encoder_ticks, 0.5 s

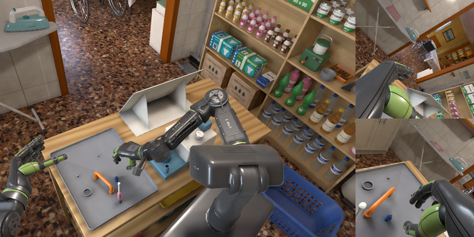R joints 95 40 -111 127 31 -67 93, 460 -82 139, 17 5 -98, 96 22 18, 34, tips 15 22 124, 24 72 125, 6 71 125, -10 40 66, -21 39 60. L joints 42 58 -16 117 93 -47 92, 483 163 433, 7 -100 0, -97 -7 25, 96, tips 15 12 123, 21 -106 124, 4 -106 125, -13 -107 122, -28 -104 102. Torso joints 478. Base. Camera -7 330 1060, 38 -60 -71, -75 -65 15
3128,2503,780,3492,2406,1287,3105,34,15,22,124,24,72,125,6,71,125,-10,40,66,-21,39,60,2529,2710,1871,3385,3110,1517,3089,96,15,12,123,21,-106,124,4,-106,125,-13,-107,122,-28,-104,102,478,0,0,2048

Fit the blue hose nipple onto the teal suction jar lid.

3084,2414,758,3372,2475,1328,3080,35,15,22,124,24,72,125,7,71,125,-10,40,66,-21,39,60,2537,2710,1871,3385,3110,1512,3095,96,15,12,123,21,-106,124,4,-106,125,-13,-107,122,-28,-104,102,474,0,0,2048
